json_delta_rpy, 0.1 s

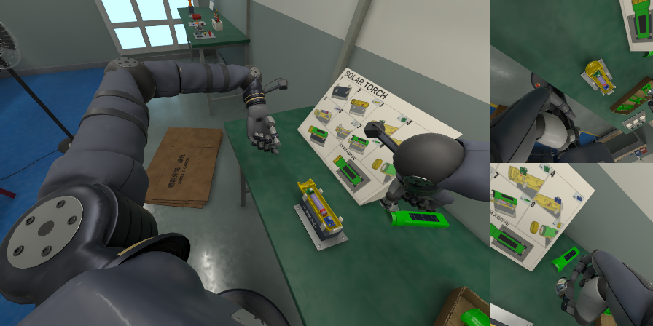R 500 -99 163, 0 0 -100, 81 -59 0, 4, tips 18 32 107, 19 58 108, 6 44 69, -9 41 61, -21 40 55. L 461 203 199, -59 -81 -1, 0 -1 100, 5, tips 15 -33 124, 15 -62 125, 6 -44 74, -10 -40 66, -21 -39 60. Base. Head 37 48. Camera 113 48 545, 53 40 -74, 60 -80 0

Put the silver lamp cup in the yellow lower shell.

{"right": {"position": {"x": -0.3, "y": 3.3, "z": -1.1}, "rotation": {"roll": 1.0, "pitch": -0.5, "yaw": 0.0}, "grip": 0.00}, "left": {"position": {"x": 2.6, "y": -1.1, "z": -2.3}, "grip": 0.06}}
